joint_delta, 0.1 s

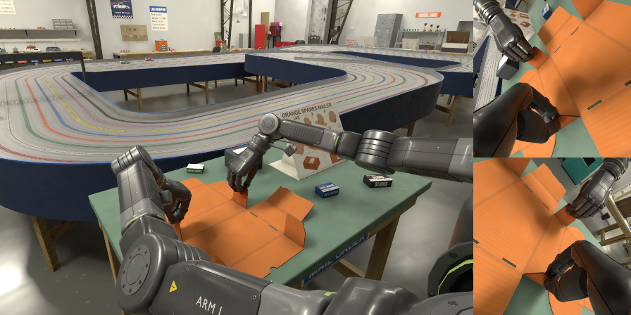R joints 73 19 -56 44 87 -73 -76, 646 -148 64, 17 -6 -98, 7 100 -4, 0, tips 15 40 124, 21 51 124, 4 53 125, -13 53 123, -27 51 109. L joints 69 10 -41 42 71 -77 -74, 647 92 64, 17 5 -98, -5 100 4, 0, tips 15 -40 124, 22 -52 125, 4 -53 124, -13 -53 123, -27 -51 109. Torso joints 277. Base. Camera 64 376 534, 69 -59 -42, -65 -76 1

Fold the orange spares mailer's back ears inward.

R499484496508489509524500t505535480i499485493m501491495r501492497l500500500 L494517506511504492494500t505464479i497519490m501508496r501508497l500501500 B500500500
